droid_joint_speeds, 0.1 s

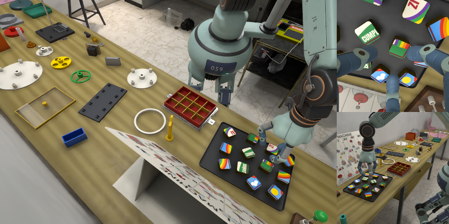R joints -10 35 86 -2 50 -39, 533 100 100, 0 0 -100, 63 77 0, 41, tips 0 -29 147, 24 14 147, -24 14 147. Torso joints 222. Base. Camera 850 -203 609, -63 -3 -78, -10 99 4

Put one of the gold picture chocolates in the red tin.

[-0.25, -0.11, 0.41, -0.07, -0.32, 0.91, 0.68, 0.000, 0.000, 0.000, 0.000, 0.000, 0.000, 0.000, 0.000, 0.000, 0.000, 0.000, 0.000, 0.00]
